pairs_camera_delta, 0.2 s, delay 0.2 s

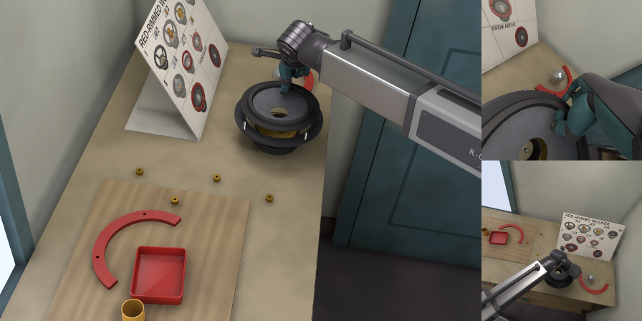R 111 -182 1557, -7 74 67, 18 -65 74, 5, tips 18 29 104, 18 65 105, 7 32 70, -8 28 64, -17 31 56. Base. Camera 1059, 7 -72 -70

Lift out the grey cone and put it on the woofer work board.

position x=-1 y=-10 z=-14 grip=-5 thumb thumb_x=+0 thumb_y=+4 thumb_z=-3 index index_x=+1 index_y=-6 index_z=-3 middle middle_x=+0 middle_y=+0 middle_z=+1 ring ring_x=+0 ring_y=+0 ring_z=-1 little little_x=+0 little_y=+0 little_z=+0 | base forward=+0 left=+0 turn_left=+0.0
